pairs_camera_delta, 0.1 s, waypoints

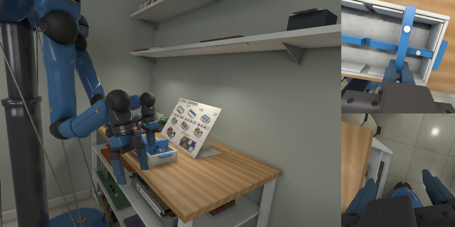R -114 183 587, 20 98 4, -51 14 -85, 94. L -98 151 959, 5 96 29, 58 21 -79, 13. Base. Camera 1232, 6 -98 -20

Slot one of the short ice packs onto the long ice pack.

R: position x=+0 y=+0 z=+0 | L: position x=-1 y=+18 z=+4 rotation rx=-0.1 ry=-0.1 rz=-0.2 grip=-13 | base forward=+0 left=+0 turn_left=+0.0
